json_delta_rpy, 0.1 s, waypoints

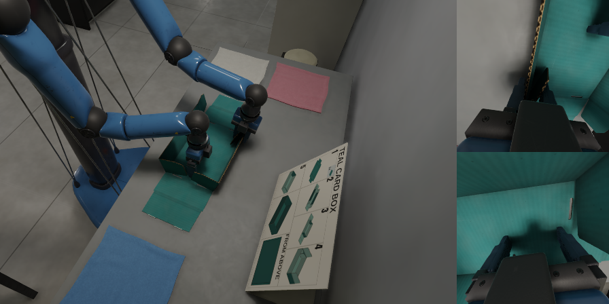R 468 -84 15, 1 0 -100, -1 -100 0, 93. L 574 78 40, -13 2 -99, -99 6 13, 32. Base. Camera 721 -658 934, -15 58 -80, 94 33 6

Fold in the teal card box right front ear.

{"right": {"position": {"x": -1.1, "y": -0.6, "z": -15.2}, "rotation": {"roll": 0.0, "pitch": 0.3, "yaw": 0.1}}, "left": {"position": {"x": 3.4, "y": -0.9, "z": -3.4}, "rotation": {"roll": -0.1, "pitch": 0.3, "yaw": -0.2}}}
